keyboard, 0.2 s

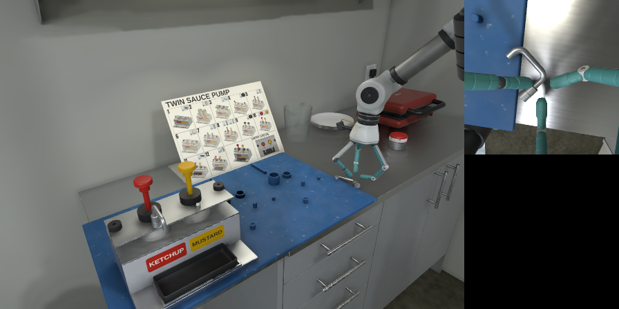R 365 519 834, -6 100 0, 98 6 21, 26, tips 0 -20 167, 16 10 168, -17 10 167. Base. Camera 525, -2 43 90, 100 6 0

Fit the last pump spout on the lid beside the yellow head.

> f8 s1 x1
